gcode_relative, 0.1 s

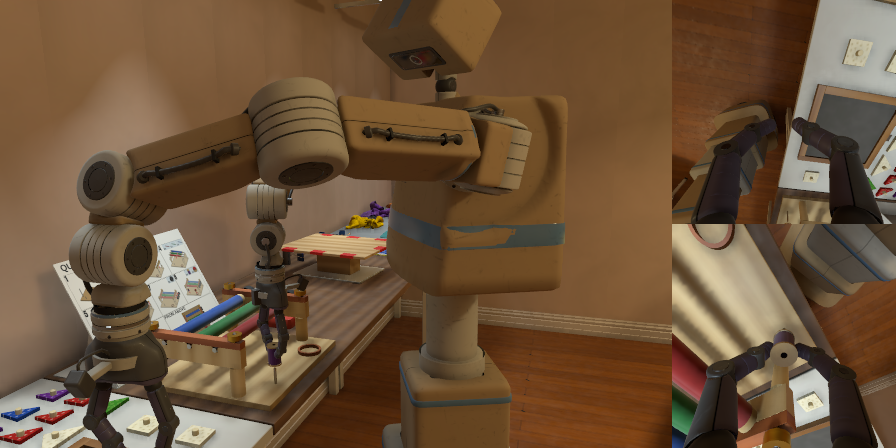R 356 -69 94, 0 0 -100, -52 86 0, 20, tips 0 -18 145, 0 18 146. L 473 427 183, 0 0 -100, 98 -22 0, 18, tips 0 17 146, 0 -17 147. Base. Camera 254 1005 548, -3 -98 -18, -100 4 -3

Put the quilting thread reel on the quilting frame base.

T1 G91 G1 X-0.5 Y-0.3 Z-2.6 A0.0 B0.0 C0.0 S4.7
